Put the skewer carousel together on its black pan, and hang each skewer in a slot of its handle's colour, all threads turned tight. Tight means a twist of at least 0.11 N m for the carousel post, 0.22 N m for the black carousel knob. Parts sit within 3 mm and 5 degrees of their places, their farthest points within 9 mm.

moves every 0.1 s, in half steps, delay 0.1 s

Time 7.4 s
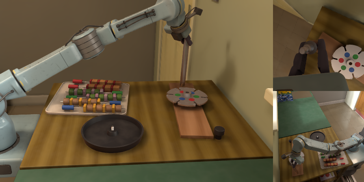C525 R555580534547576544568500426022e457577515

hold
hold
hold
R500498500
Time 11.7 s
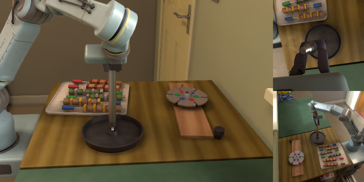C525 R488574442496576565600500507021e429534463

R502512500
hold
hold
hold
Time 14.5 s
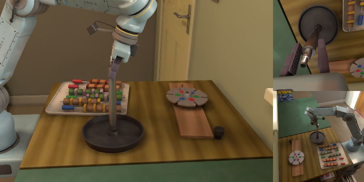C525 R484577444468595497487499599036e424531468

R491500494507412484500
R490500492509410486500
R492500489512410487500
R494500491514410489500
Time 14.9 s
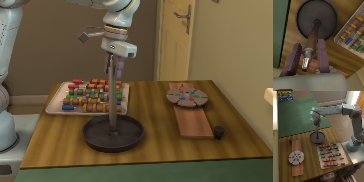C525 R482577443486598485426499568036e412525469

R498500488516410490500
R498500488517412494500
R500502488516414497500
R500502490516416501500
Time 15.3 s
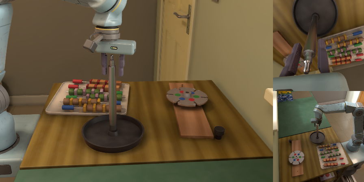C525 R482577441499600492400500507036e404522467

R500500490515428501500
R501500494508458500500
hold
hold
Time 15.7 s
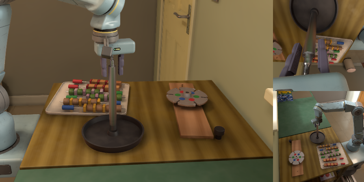C525 R482577439500600500406500465036e404522464

hold
R506500501500500500465
R511498504500506500500
R508498507500528500500
R502500508500556500500
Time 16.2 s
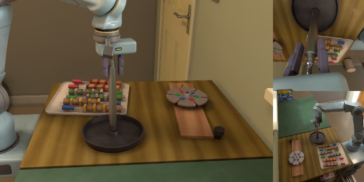C525 R483577439500600500406500466026e405523464

R500500508500578500500
R500500510500590500500
R502500510500596500500
R504500509500600502500
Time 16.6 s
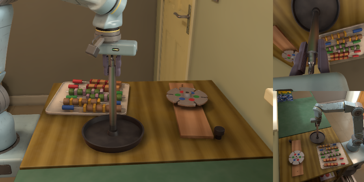C525 R483577441501600500402501519021e405523465

R506500509500600502500
R508500507500600500500
R509500504500600500500
R511500502500598500500
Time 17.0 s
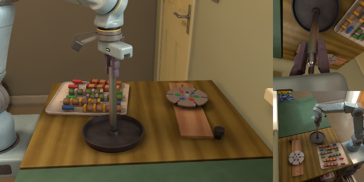C525 R484577443501600500443500582021e406523467

R511500502500600500500
R510500500500602500500
R510500498502602500500
R509500494500602500500
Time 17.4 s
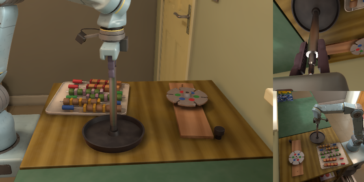C525 R486577443501600500515500599021e408523469

R509500494500604500500
R506500491500604500500
R504500491500606500500
R502500489500606500500
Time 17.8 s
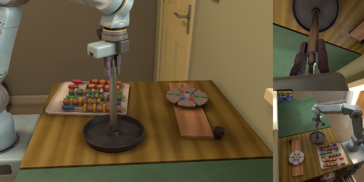C525 R488577442501600500580499560021e411524471

R502500489502606500500
R500500490500604500500
R498500490500606500500
R494500489500606500500
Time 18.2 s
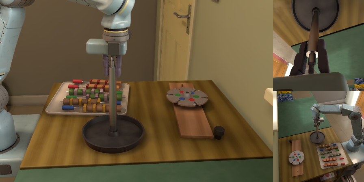C525 R488577440501600499599499485021e413525473

R492500491500604500500
R491500494500606500500
R491500496500606500500
R489500498500604500500
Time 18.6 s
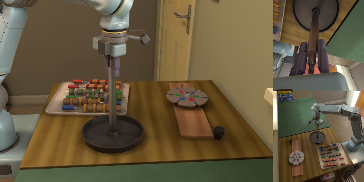C525 R487577438500600499557499418021e414526476

R490500500500604500500
R490500502500606500500
R491500504500606500500
R491500506500602500500e506504529
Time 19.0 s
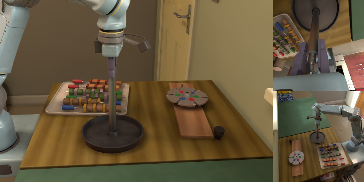C525 R485577438500600500482500402021e415526479

R493500506500586500500
R495500505500568500500
R497500505500536500500e508504519
R498500502500512500500
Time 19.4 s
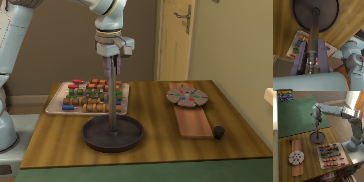C525 R484578438500600500425500433021e416527484

hold
hold
R500498502500498500514
hold
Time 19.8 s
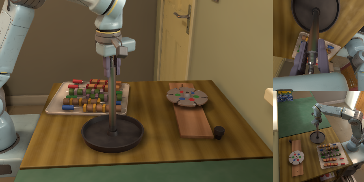C525 R484578439500600500422500438021e417527486

hold
hold
R500500500500494500500
R499502494500468500500
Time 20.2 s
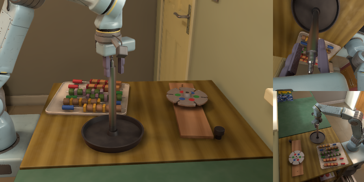C525 R483577439500600500422500437035e417527486

R498502488500440500500
R503500487500416500500
R511500492500400500500
R515500495500396500500
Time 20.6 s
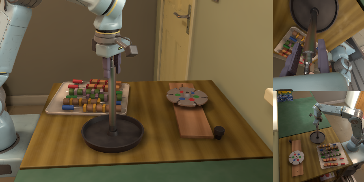C525 R484577437500600500454500411035e416526482

R516500499500394500500
R515500503500392500500
R515500505500394500500
R512500508500394500500
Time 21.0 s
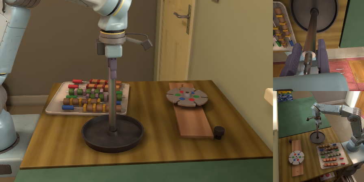C525 R487578437500600500532499405035e416526477

R510500510500392500500
R509500512500394500500
R507500513500396500500
R503500516500394500500
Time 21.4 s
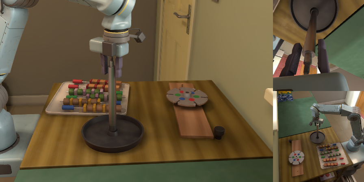C525 R489577439501600499591499457035e415526474

R499500516500392500500
R497500515500394500500
R495500513500394500500
R492500512500394500500
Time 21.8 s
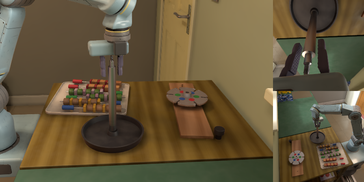C525 R489578442501600500593499536035e413525472

R490500510500392500500
R488500509500394500500
R485500507500396500500
R484500503500398500500
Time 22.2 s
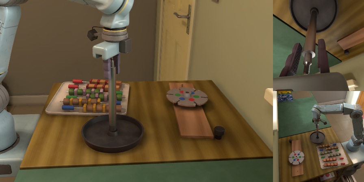C525 R487578444501600500538499592035e409523470

R485500499500400500500
R487500497500402500500
R487500495500402500500
R488500492500404500500
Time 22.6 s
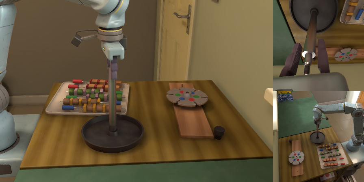C525 R484578444501600500463500593035e406522468

R490500490500404500500
R492500489500404500500
R493500487500402500500
R497500486502402500500
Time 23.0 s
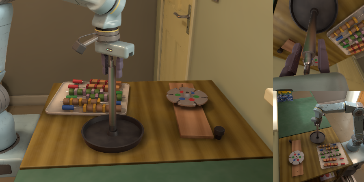C525 R482578443500600500410500544035e404522467

R499500486502404500500
R504500489500416500500
R509500492500428500465
R509502496500456500500
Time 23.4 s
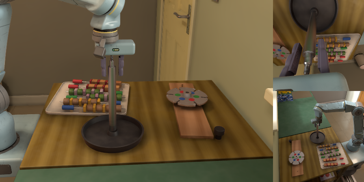C525 R482577440500600500403500476035e404522464

R506500501
hold
hold
R501498504500528500500
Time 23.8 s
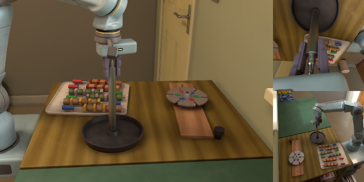C525 R483578439500600500409500458022e405523463

R499498506500558500500
R500498508500578500500
R500498510500590500500
R502498510500596500500
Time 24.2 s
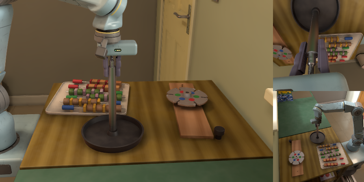C525 R483578440500600500400500494021e405522465

R504498509500598500500
R506498509500598500500
R506498507500600500500
R507498505500600500500
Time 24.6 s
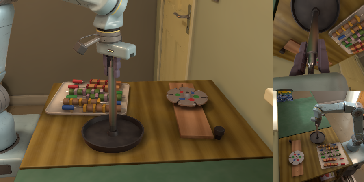C525 R483578442501600501422500563021e406522467

R509498504500600500500
R509498502500602500500
R508498500500602500500
R510498498500602500500
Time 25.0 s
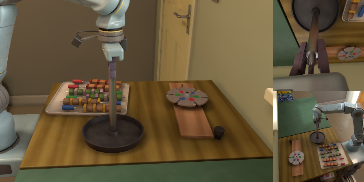C525 R485578443501600500487500599021e407523469

R509498496500602500500
R507498494500600500500
R507498494500602500500
R507498492500604500500
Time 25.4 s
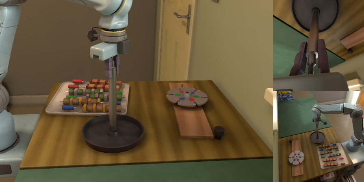C525 R487578443501600500560499580021e410523470

R504498491500606500500
R502498489500606500500
R500498490500606500500
R498498490500606500500
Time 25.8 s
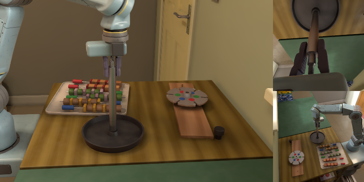C525 R488578441501600499599499514021e412524472

R496498491500606500500
R494498491500606500500
R492498493500606500500
R491498494500606500500
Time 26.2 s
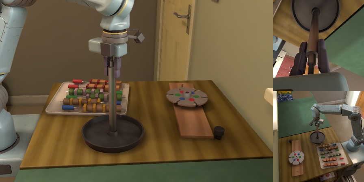C525 R488578439501600499579499438021e414525475

R489498496500606500500e504504522
R489498498500606500500
R490498500500604500500
R490498502500604500500
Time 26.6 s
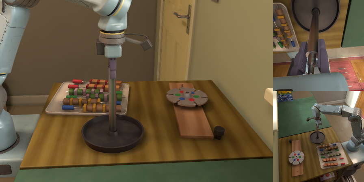C525 R486578438500600499509499400021e415526479

R491498504500604500500
R491498506500592500500
R493498506500572500500
R496498503500544500500
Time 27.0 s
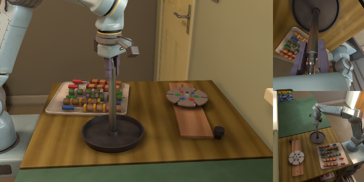C525 R484578438500600500439500421021e416527483

R498498502
hold
hold
R500498500500500500514
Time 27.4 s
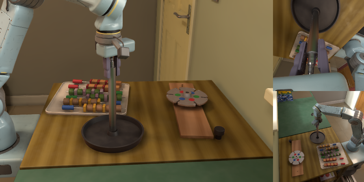C525 R484578439500600500425500434021e416527485

hold
hold
hold
R500500498500486500500
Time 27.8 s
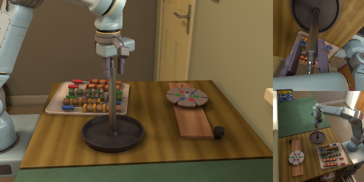C525 R483578439500600500425500434036e416527485

R498500492500460500500
R500500488500434500500
R506500489500412500500
R513500493500398500500
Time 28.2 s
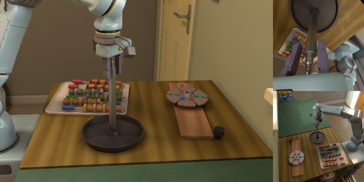C525 R483578437500600500446500416036e415526482

R516500497500392500500
R516500501500394500500
R515500505500394500500
R514500507500394500500
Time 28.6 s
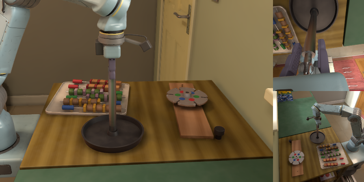C525 R486578437500600499522499402036e416526477

R512500508500394500500
R510500510500392500500
R507500513500394500500
R505500515500392500500
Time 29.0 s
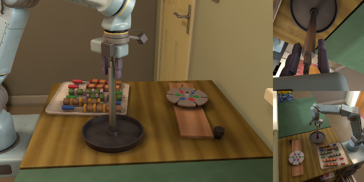C525 R489578438501600499586499449036e415526474

R501500516500394500500
R499500516500394500500
R495500515500392500500
R493500514500394500500
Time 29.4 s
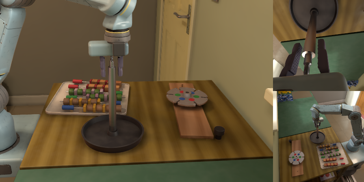C525 R489578442501600500596499527036e413525472

R490500512500394500500
R488500509500398500500
R487500505500400500500
R486500503500398500500
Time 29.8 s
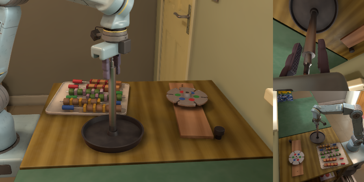C525 R487578444501600500548499588036e410524470

R486500503500398500500
R485500499500400500500
R485500495500404500500
R486500493500404500500
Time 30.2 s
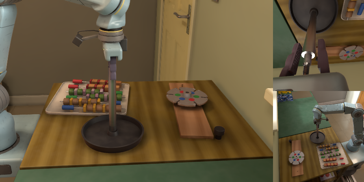C525 R484578445501600501473499596036e406523468

R490500492500402500500
R492500489500402500500
R494500489500404500500
R495500487500404500500
